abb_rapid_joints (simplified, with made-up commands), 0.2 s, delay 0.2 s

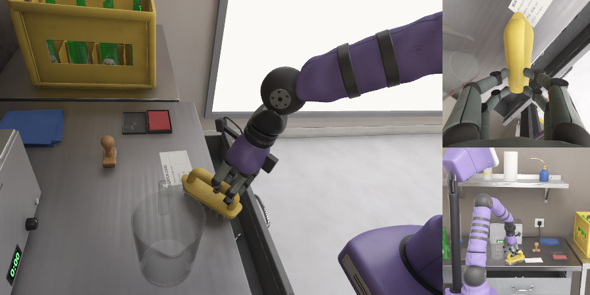R joints -84 21 -22 106 14 43 105, 253 461 987, 6 19 -98, 65 -75 -11, 21, tips 18 -18 146, 18 18 146, -18 19 146, -18 -18 146. Torso joints 513. Camera -138 638 1442, 73 -27 -63, -23 -96 14
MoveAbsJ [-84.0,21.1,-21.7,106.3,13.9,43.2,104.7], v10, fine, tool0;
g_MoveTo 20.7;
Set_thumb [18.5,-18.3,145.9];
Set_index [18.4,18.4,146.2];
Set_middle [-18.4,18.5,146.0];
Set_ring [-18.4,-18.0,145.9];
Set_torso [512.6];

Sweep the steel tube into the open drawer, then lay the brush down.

MoveAbsJ [-75.4,27.7,-14.8,93.9,16.5,49.7,84.2], v300, fine, tool0;
g_MoveTo 6.1;
Set_thumb [18.4,-6.1,141.6];
Set_index [18.4,-0.6,138.9];
Set_middle [-18.4,0.2,138.8];
Set_ring [-18.4,0.3,138.2];
